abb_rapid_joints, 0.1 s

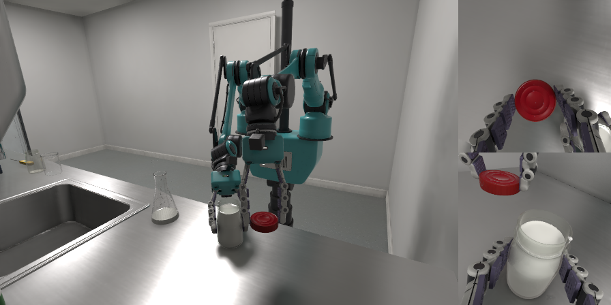R joints -18 66 142 30 30 -34, 816 149 53, 74 51 -44, 57 -82 0, 63. L joints 2 62 104 -9 72 29, 841 250 122, 30 17 -94, 49 -87 0, 58. Torso joints 243. Camera 1255 424 387, -82 -50 -28, -51 86 -4
T_ROB_R: MoveAbsJ [-18.2,65.8,141.7,30.1,30.4,-33.9], vmax, fine, tool0;
T_ROB_R: g_MoveTo 62.5;
T_ROB_L: MoveAbsJ [2.2,62.5,103.8,-9.4,72.0,28.8], vmax, fine, tool0;
T_ROB_L: g_MoveTo 58.0;
Set_torso [243.5];

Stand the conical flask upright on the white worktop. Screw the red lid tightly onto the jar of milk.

T_ROB_R: MoveAbsJ [-18.2,65.9,141.6,29.9,30.5,-33.7], vmax, fine, tool0;
T_ROB_R: g_MoveTo 48.5;
T_ROB_L: MoveAbsJ [-2.2,61.3,99.0,-14.5,75.9,47.5], vmax, fine, tool0;
T_ROB_L: g_MoveTo 46.7;
